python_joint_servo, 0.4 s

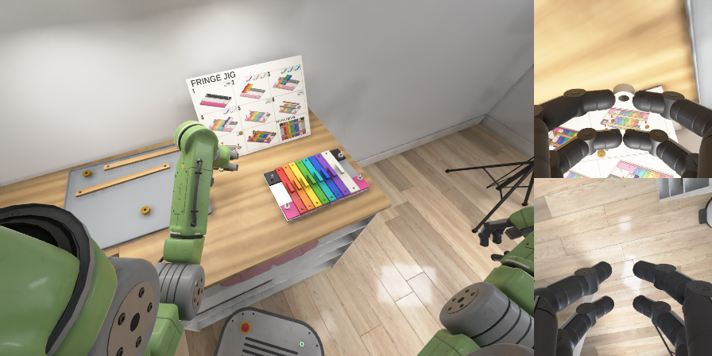R joints 40 -5 91 30 112 157 47, 423 -485 118, -1 0 -100, 91 42 -1, 18, tips 18 -17 147, 18 17 146, -18 17 146, -18 -17 146. L joints 10 -31 81 69 36 -109 -57, 546 278 82, 48 7 -87, -14 99 1, 13, tips 18 15 131, 18 -14 131, -18 -8 129, -18 8 129. Torso joints 628. Base. Camera 104 17 665, 58 14 -80, 24 -97 0
right.servo_j([0.696, -0.087, 1.581, 0.529, 1.959, 2.733, 0.827])
right.gripper.move(0.018)
right.move_thumb(0.018, -0.017, 0.147)
right.move_index(0.018, 0.017, 0.146)
right.move_middle(-0.018, 0.017, 0.146)
right.move_ring(-0.018, -0.017, 0.146)
left.servo_j([0.179, -0.542, 1.409, 1.203, 0.622, -1.898, -1.003])
left.gripper.move(0.013)
left.move_thumb(0.018, 0.015, 0.131)
left.move_index(0.018, -0.014, 0.131)
left.move_middle(-0.018, -0.008, 0.129)
left.move_ring(-0.018, 0.008, 0.129)
torso.move(0.628)
base.move(0.000, 0.000, 0.000)

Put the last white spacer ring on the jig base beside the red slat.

left.servo_j([-0.041, -0.445, 1.380, 1.124, 0.692, -1.890, -1.128])
left.gripper.move(0.000)
left.move_thumb(0.018, 0.011, 0.129)
left.move_index(0.018, -0.009, 0.128)
